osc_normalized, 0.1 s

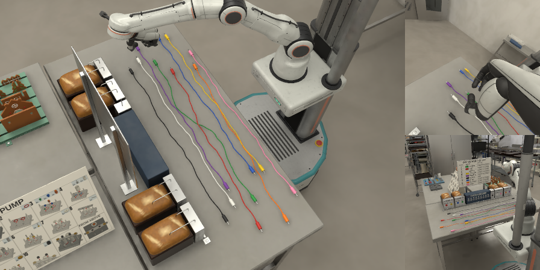R 602 -383 154, 6 -17 -98, -96 -28 -1, 9, tips 24 45 154, 25 88 156, 9 62 105, -14 57 94, -30 56 84. Base. Camera 1070 840 1583, -29 -42 -86, -86 51 4

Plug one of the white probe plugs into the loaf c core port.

[0.016, -0.012, -0.011, -0.084, -0.005, -0.069, 0.87, 0.000, 0.000, 0.000, 0.000, 0.000, 0.000, 0.000, 0.000, 0.000, 0.000, 0.000, 0.000, 0.000, 0.000, 0.000, 0.000, 0.000, 0.000]
